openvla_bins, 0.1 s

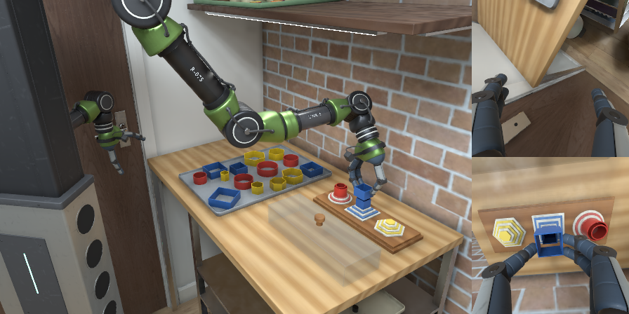R 378 86 1122, 4 90 43, -50 -35 79, 36, tips 0 -27 145, 12 25 147, -12 26 146. L -390 -10 1421, 42 51 75, -39 85 -35, 126, tips 0 75 145, 12 -74 147, -12 -74 147. Base. Camera 682, -4 -90 -43

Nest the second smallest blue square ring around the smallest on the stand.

128 128 128 128 128 128 43 128 128 128 128 128 128 128 128 128 128 128 128 128 128 128 255 128 128 128 128 128 128 128 128 128 128 128 128
